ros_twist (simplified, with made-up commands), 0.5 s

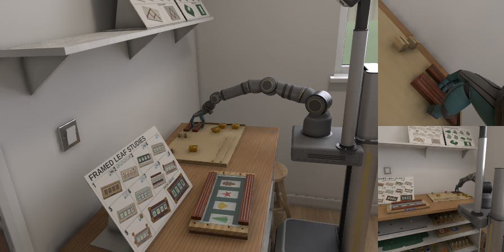R 724 -98 22, 7 0 -100, 100 -1 7, 42, tips 13 12 104, 18 67 105, 3 67 105. Base. Camera 175 1564 702, 32 -88 -36, -95 -32 -7

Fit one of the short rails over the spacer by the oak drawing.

twist: {linear: {x: 0.001, y: 0.001, z: -0.001}, angular: {x: 0.00, y: 0.00, z: 0.00}}
gripper: {position: 0.032}
thumb: {thumb_x: -0.001, thumb_y: 0.011, thumb_z: 0.000}
index: {index_x: 0.000, index_y: -0.010, index_z: 0.000}
middle: {middle_x: 0.000, middle_y: -0.011, middle_z: 0.000}
cmd_vel: {linear: {x: 0.000, y: 0.000}, angular: {z: 0.000}}
